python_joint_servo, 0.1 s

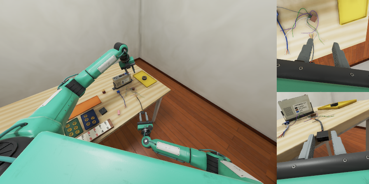R joints 26 18 -90 91 -73 -65 -67, 499 57 -1, 95 32 4, 32 -94 -8, 36. L joints 65 31 -50 78 -113 94 64, 727 205 224, 15 -23 -96, 44 -86 27, 43. Torso joints 696. Camera 132 17 684, 65 14 -75, 21 -98 0
right.servo_j([0.453, 0.321, -1.563, 1.583, -1.283, -1.132, -1.163])
right.gripper.move(0.036)
left.servo_j([1.127, 0.533, -0.878, 1.365, -1.964, 1.645, 1.109])
left.gripper.move(0.043)
torso.move(0.696)

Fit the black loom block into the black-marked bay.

right.servo_j([0.462, 0.319, -1.573, 1.580, -1.275, -1.138, -1.161])
right.gripper.move(0.000)
